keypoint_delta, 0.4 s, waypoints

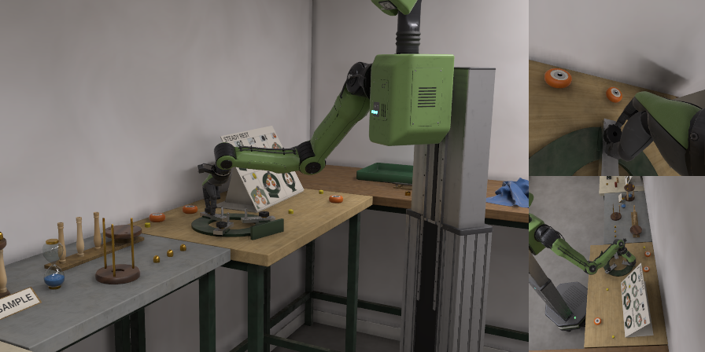R -179 499 2058, 0 100 0, -40 0 92, 17, tips 15 23 125, 15 66 125, 7 45 69, -10 42 62. Base. Camera 537, 0 18 98, 100 -1 0

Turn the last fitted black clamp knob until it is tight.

R499499500503501493497501506t494496499i505505500m500500499r500500500 B500500500
